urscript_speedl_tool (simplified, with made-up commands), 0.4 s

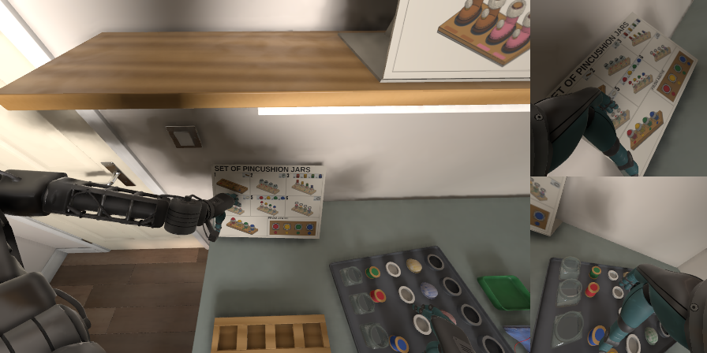R 397 610 -44, 0 100 0, 49 -1 87, 96, tips 15 -12 123, 21 106 124, 4 106 125, -13 107 122. L -130 585 270, 0 100 2, -50 1 -87, 96, tips 15 12 123, 21 -106 124, 4 -106 125, -13 -107 123. Base. Head 30 53. Camera 751, 0 79 61, 100 0 0

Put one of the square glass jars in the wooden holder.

right: speedl(in_tool([0.000, 0.000, 0.000, 0.00, 0.00, 0.00]), a=5)
right: rq_move(0)
right: set_thumb([0.000, 0.000, 0.000])
right: set_index([0.000, 0.000, 0.000])
right: set_middle([0.000, 0.000, 0.000])
right: set_ring([0.000, 0.000, 0.000])
left: speedl(in_tool([0.000, 0.000, 0.000, 0.00, 0.00, 0.00]), a=5)
left: rq_move(0)
left: set_thumb([0.000, 0.000, 0.000])
left: set_index([0.000, 0.000, 0.000])
left: set_middle([0.000, 0.000, 0.000])
left: set_ring([0.001, -0.001, -0.002])
set_base([0.041, -0.067, 0.222])
set_head([0.00, 0.00])
